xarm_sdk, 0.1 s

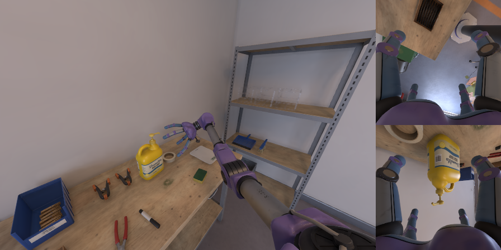R 798 -345 228, 34 78 -52, -48 62 62, 195, tips 0 -110 179, 110 0 179, 0 109 179, -110 0 179. L 328 364 397, 0 0 -100, 0 -100 0, 195, tips 0 110 179, 110 0 179, 0 -110 179, -110 0 179. Camera 99 -48 666, 79 -47 -39, -52 -86 0
right.set_servo_cartesian([797.9, -345.3, 228.5, 129.6, 35.9, -177.8])
right.set_gripper_position(850)
right.move_thumb(0.0, -109.9, 178.7)
right.move_index(109.8, 0.4, 178.7)
right.move_middle(-0.5, 109.3, 178.8)
right.move_ring(-109.5, 0.1, 179.0)
left.set_servo_cartesian([328.5, 363.6, 397.4, 180.0, 0.0, 0.0])
left.set_gripper_position(850)
left.move_thumb(0.0, 109.8, 178.8)
left.move_index(109.9, 0.0, 178.8)
left.move_middle(0.0, -109.9, 178.8)
left.move_ring(-109.9, 0.0, 178.8)

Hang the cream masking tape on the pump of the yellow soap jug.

right.set_servo_cartesian([796.8, -349.6, 203.7, 138.6, 31.8, -173.3])
right.move_thumb(0.0, -109.8, 178.5)
right.move_index(110.2, 0.4, 178.6)
right.move_middle(-0.5, 109.4, 178.7)
right.move_ring(-109.7, 0.1, 178.9)
left.set_servo_cartesian([328.5, 363.7, 397.3, 180.0, 0.0, 0.0])
